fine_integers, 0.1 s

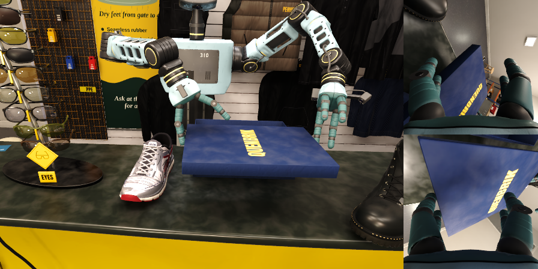R 628 42 219, 24 52 -82, -14 86 50, 112, tips 19 -67 131, 19 66 131, -19 66 131, -19 -67 131. L 669 351 235, 73 -26 -64, 59 -23 77, 112, tips 19 66 131, 19 -66 131, -19 -67 131, -19 66 131. Camera 1282 39 481, -92 0 -40, -1 100 3
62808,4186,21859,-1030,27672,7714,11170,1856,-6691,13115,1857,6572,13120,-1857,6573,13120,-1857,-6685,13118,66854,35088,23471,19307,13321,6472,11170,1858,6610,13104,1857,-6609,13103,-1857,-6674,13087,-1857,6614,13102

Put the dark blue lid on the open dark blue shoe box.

56994,4983,23306,-936,27931,7765,10143,1856,-5921,13383,1857,6567,13123,-1857,6567,13123,-1857,-5985,13318,61351,35368,24373,19232,13504,6022,11170,1858,6612,13103,1857,-6614,13101,-1857,-6067,13299,-1857,6616,13100
